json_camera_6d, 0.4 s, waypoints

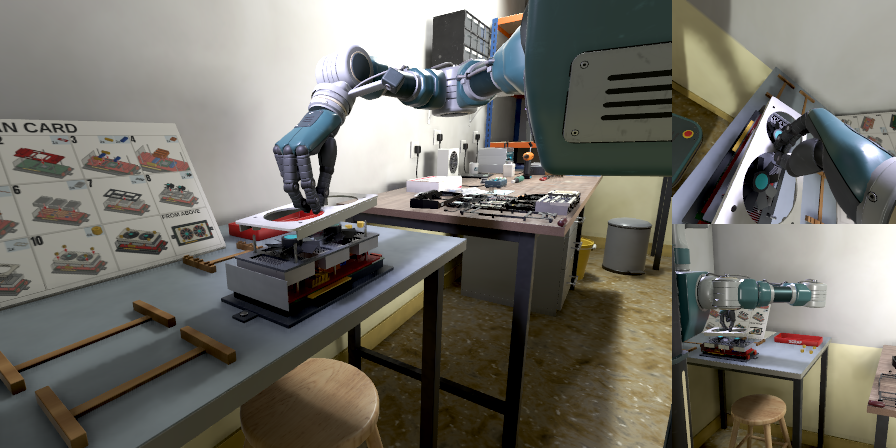R -33 -30 538, 4 98 21, -63 19 -76, 0, tips 15 38 124, 24 52 125, 7 54 125, -10 43 56, -22 42 51. Base. Camera 213, -3 -98 -22
{"arm": {"position": [-0.033, -0.030, 0.538], "rotation": [0.778, 0.103, -0.620, -0.627, 0.189, -0.756], "gripper": 0.000, "thumb": [0.015, 0.038, 0.124], "index": [0.024, 0.052, 0.125], "middle": [0.007, 0.054, 0.125], "ring": [-0.010, 0.043, 0.056], "little": [-0.022, 0.042, 0.051]}, "base": [0.000, 0.000, 0.000]}

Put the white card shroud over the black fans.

{"arm": {"position": [-0.032, -0.029, 0.538], "rotation": [0.778, 0.103, -0.620, -0.627, 0.190, -0.756], "gripper": 0.000, "thumb": [0.017, 0.053, 0.118], "index": [0.022, 0.044, 0.122], "middle": [0.005, 0.047, 0.121], "ring": [-0.010, 0.042, 0.056], "little": [-0.021, 0.041, 0.051]}, "base": [0.000, 0.000, 0.000]}
